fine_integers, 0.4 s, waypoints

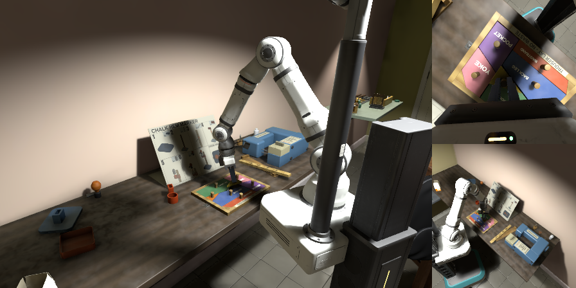R 394 188 55, -10 -22 -97, -92 40 0, 13. Base. Camera -535 677 618, 86 -37 -36, -39 -92 1
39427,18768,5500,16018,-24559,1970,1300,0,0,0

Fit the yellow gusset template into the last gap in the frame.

39402,18779,4231,16029,-24553,1971,826,12,0,-3
